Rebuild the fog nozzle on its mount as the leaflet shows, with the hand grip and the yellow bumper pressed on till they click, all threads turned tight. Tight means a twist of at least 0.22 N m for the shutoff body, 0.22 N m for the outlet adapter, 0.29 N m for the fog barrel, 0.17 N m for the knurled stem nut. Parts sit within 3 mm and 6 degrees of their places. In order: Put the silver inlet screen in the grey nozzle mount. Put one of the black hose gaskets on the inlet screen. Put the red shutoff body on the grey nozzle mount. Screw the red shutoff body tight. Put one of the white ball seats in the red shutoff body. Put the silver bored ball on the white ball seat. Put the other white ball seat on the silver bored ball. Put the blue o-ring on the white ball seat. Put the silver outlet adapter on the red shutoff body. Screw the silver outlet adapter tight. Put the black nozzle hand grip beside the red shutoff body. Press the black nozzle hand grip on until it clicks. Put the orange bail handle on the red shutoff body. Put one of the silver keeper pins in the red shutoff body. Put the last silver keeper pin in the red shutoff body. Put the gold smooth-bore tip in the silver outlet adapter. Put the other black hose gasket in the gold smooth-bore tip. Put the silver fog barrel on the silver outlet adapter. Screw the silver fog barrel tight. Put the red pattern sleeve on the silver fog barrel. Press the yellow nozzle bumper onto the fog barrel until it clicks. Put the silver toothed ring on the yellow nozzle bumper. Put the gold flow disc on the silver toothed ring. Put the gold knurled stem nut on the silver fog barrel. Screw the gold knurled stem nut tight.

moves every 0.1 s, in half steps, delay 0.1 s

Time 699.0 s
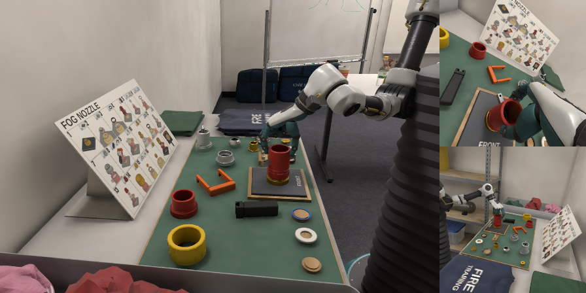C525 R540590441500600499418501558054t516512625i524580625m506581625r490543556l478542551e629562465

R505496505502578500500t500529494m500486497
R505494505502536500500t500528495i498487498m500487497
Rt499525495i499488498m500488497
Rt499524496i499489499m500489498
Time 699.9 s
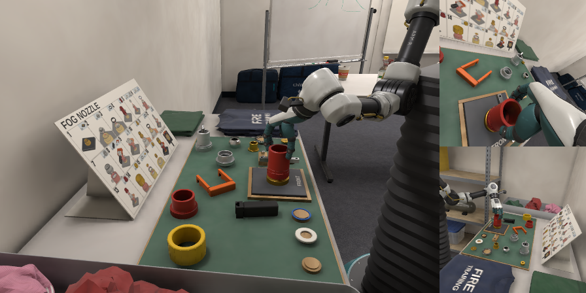C525 R540590441500600500442500581058t518509625i524581626m507582626r490543556l478542551e624559459

R502498500498456498500t498493500i500509500m499508500r500498503l501498502
R500498498500416498500t497494500i500507500r500499503l501497503
R502498498500390500500t498497500r500498506l500498505
R502496498500384502500t499501500r500500504l500499504
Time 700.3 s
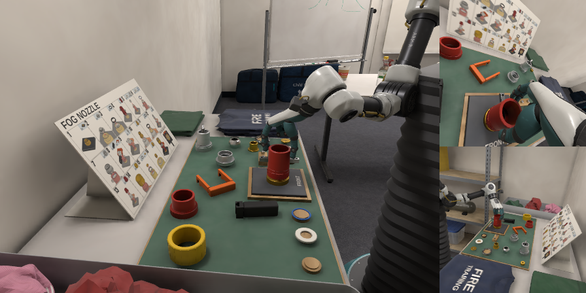C525 R540590441501600500415501552072t515502625i524590626m506589626r490542559l479539553e630564468

R502494498498384502500r500499503
R500494498498384502500r500500502l501500502
R501496496498384502500r500500502l501500502
R503496497498386500500r500500502
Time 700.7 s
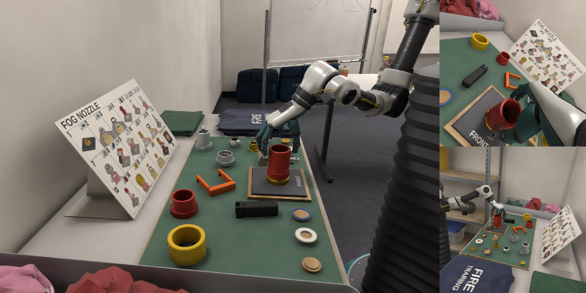C525 R540590441501600501404501473072t515503625i524590626m506590626r490541563l479539557e628566487

R505496497498390500500r500500502l500500502
R505496497498388500500
R503496497498386500500r500499501
R503494497498386500500t500499500m500499500r500499501
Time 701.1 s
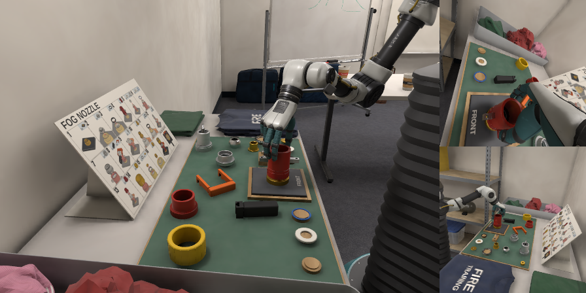C525 R540591441500600501451501413071t515503625i524590626m506590626r490541565l478539560e615560502

R502494498498384498500t500510500i500489500m500488500
R504496499498384498500
R502494498498412500500t500509500i500491500m500495500
R505494497498460500500t500498499i500501499m500499499
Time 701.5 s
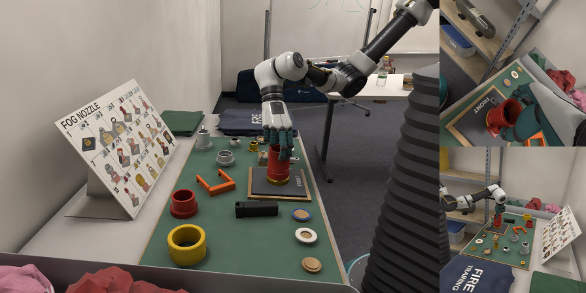C525 R541591441500600501528501404057t516509625i524581626m506582626r490540566l478539560e601551494

R502494498500496500500t499513499i499495499m500493498r500500499l501501499
R502494500500508500500t500528495i499488498m500486496r500500497l501500497
R502494500500536500500t502536493i498483498m500483496l501500497
R500496498500576500500m499482496r500500497l501500497
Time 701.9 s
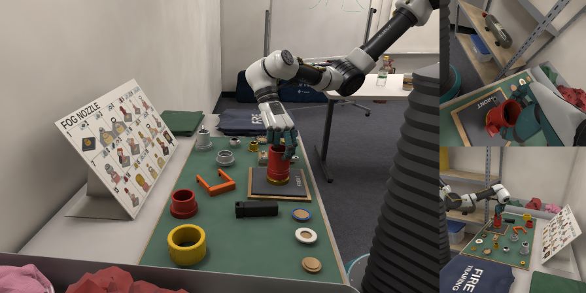C525 R541590441500600501532501405054t516511624i524580625m507581625r490540564l479539558e602552496

R500496498500606500500t502537492i498481497m499479495r500500497l501500497
R500496500500616500500t502536492
R500496500500616500500t501533493i499483497m500481495r500500497l500500498
R500496500500612500500t501529495i499486498m500484496r500501497l500500498
